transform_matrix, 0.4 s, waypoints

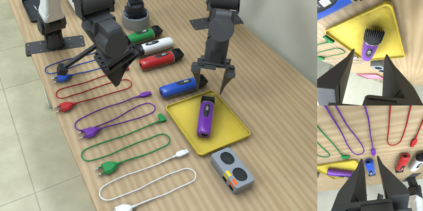R 405 -156 104, -9 39 -92, -98 -21 0, 27. L 472 99 74, 44 -24 -86, 46 89 -1, 60. Camera 1124 -249 750, -66 21 -72, 27 96 2
right matrix: 0.195 -0.977 -0.085 0.405 -0.895 -0.213 0.393 -0.156 -0.402 -0.001 -0.916 0.104; gripper: 0.027
left matrix: -0.771 0.456 0.445 0.472 0.390 0.890 -0.236 0.099 -0.504 -0.008 -0.864 0.074; gripper: 0.060

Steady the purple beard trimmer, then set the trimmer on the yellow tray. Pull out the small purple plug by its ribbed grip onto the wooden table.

right matrix: 0.195 -0.977 -0.086 0.405 -0.895 -0.213 0.392 -0.156 -0.402 0.000 -0.916 0.104
left matrix: -0.771 0.455 0.445 0.436 0.389 0.891 -0.235 0.117 -0.504 -0.008 -0.864 0.111
